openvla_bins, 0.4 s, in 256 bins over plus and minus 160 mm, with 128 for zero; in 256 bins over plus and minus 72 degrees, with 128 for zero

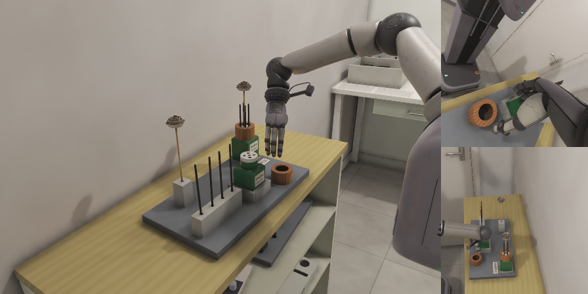R 154 -4 957, 5 90 43, -24 42 -87, 72, tips 12 -3 104, 18 82 105, 4 81 105, -11 82 102. Base. Camera 548, -5 -90 -43

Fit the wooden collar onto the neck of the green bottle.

137 150 143 127 106 118 228 128 128 128 128 128 128 128 128 128 128 128 128 128 128 128
